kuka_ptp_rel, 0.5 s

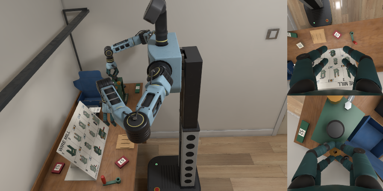R joints 41 71 -55 87 76 -77 -17, 450 -448 1005, 0 0 -100, 87 50 0, 0, tips 19 -6 128, 19 6 128, -19 7 129, -19 -7 128. L joints 60 74 -62 139 -96 96 144, 330 236 1141, -1 0 -100, 16 99 0, 37, tips 19 27 131, 19 -26 131, -19 -26 131, -19 26 131. Torso joints 888. Base. Camera 83 1052 1897, 7 -80 -59, -100 -3 -8

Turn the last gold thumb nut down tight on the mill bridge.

R: PTP_REL {A1 -0.69, A2 -0.51, A3 0.96, A4 -0.46, A5 -0.38, A6 -0.23, A7 11.89}
R: GRIP(20.0)
R: SET_thumb({thumb_x 0.5, thumb_y -18.8, thumb_z 7.4})
R: SET_index({index_x 0.0, index_y 28.6, index_z 11.8})
R: SET_middle({middle_x 0.0, middle_y 26.6, middle_z 12.2})
R: SET_ring({ring_x 0.0, ring_y -28.4, ring_z 12.7})
L: PTP_REL {A1 0.03, A2 -0.34, A3 -0.07, A4 -0.41, A5 -0.07, A6 0.13, A7 -0.11}
L: GRIP(37.3)
